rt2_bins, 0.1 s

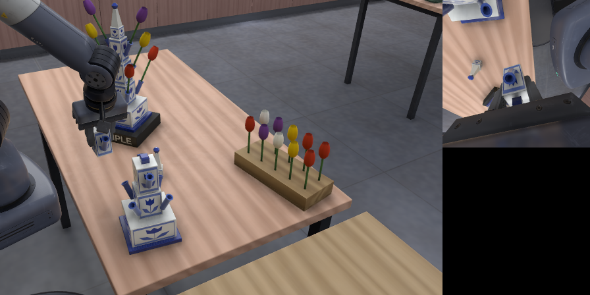R 295 -65 184, 7 33 -94, -98 20 0, 37. Base. Camera -129 -887 759, 59 58 -56, 72 -70 3

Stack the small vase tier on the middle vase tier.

0 129 116 143 128 129 122 191 128 128 128
